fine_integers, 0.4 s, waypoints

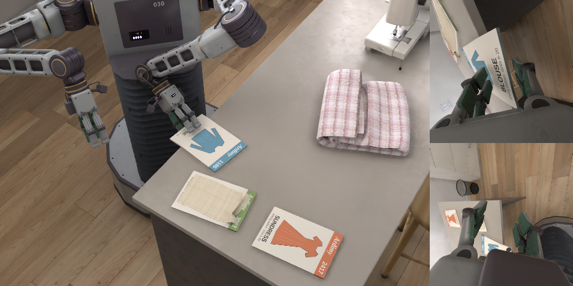R 543 -203 183, 47 16 -86, -81 -31 -50, 67. L 392 74 7, 63 44 -64, -53 -37 -77, 53. Camera 1659 25 1352, -66 7 -75, 16 99 -5
54280,-20297,18315,-22053,15307,-4257,6672,39176,7418,701,-20597,10696,-4980,5256

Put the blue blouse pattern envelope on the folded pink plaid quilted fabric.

54301,-20236,18279,-21982,15175,-4221,6672,39127,7335,756,-20600,10880,-4989,1672
